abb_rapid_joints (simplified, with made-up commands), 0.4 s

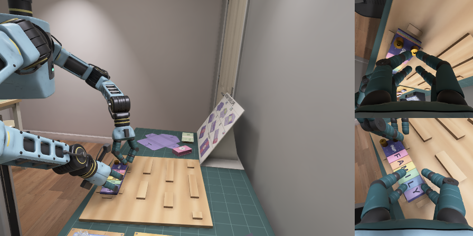R joints -60 63 -5 130 -1 -12 126, 277 -216 45, 57 45 -69, 58 -81 -5, 29, tips 19 -22 131, 19 23 131, -19 24 131, -19 -23 131. L joints 59 9 -96 92 -122 64 93, 352 -112 61, 4 -30 -95, 99 10 1, 6, tips 19 11 131, 19 -11 131, -19 -11 131, -19 11 131. Torso joints 783. Base. Camera 152 -887 481, 45 84 -29, 89 -45 7
T_ROB_R: MoveAbsJ [-59.7,63.3,-5.1,129.9,-1.2,-12.2,126.0], v10, fine, tool0;
T_ROB_R: g_MoveTo 28.7;
T_ROB_R: Set_thumb [18.6,-22.4,130.7];
T_ROB_R: Set_index [18.6,22.5,131.2];
T_ROB_R: Set_middle [-18.6,23.5,131.5];
T_ROB_R: Set_ring [-18.6,-22.7,131.3];
T_ROB_L: MoveAbsJ [59.2,9.3,-95.6,92.4,-122.4,63.8,93.2], v10, fine, tool0;
T_ROB_L: g_MoveTo 6.3;
T_ROB_L: Set_thumb [18.6,11.1,130.5];
T_ROB_L: Set_index [18.6,-11.4,130.8];
T_ROB_L: Set_middle [-18.6,-11.5,131.0];
T_ROB_L: Set_ring [-18.6,11.4,131.0];
Set_torso [783.3];
Set_base [0.0,0.0,0.0];

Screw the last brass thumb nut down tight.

T_ROB_R: MoveAbsJ [-58.3,63.2,-6.5,128.9,-0.9,-11.8,125.9], v20, fine, tool0;
T_ROB_R: g_MoveTo 28.8;
T_ROB_R: Set_index [18.6,22.6,131.1];
T_ROB_R: Set_middle [-18.6,22.5,131.5];
T_ROB_R: Set_ring [-18.6,-20.7,130.3];
T_ROB_L: MoveAbsJ [59.0,9.1,-95.7,91.7,-122.0,63.5,92.6], v10, fine, tool0;
T_ROB_L: g_MoveTo 0.0;
T_ROB_L: Set_thumb [18.6,7.1,130.5];
T_ROB_L: Set_index [18.6,-6.1,131.0];
T_ROB_L: Set_middle [-18.6,-4.7,131.1];
T_ROB_L: Set_ring [-18.6,5.2,131.1];
Set_torso [782.1];
Set_base [-0.1,0.1,0.0];
